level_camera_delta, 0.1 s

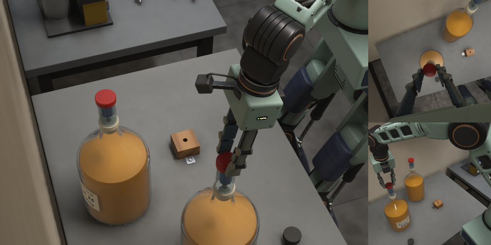R 93 885 647, -17 98 -5, -26 1 97, 40. Base. Camera 1286, 1 77 63, 100 -1 0

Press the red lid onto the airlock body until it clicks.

R499509501500500500491 B500500500
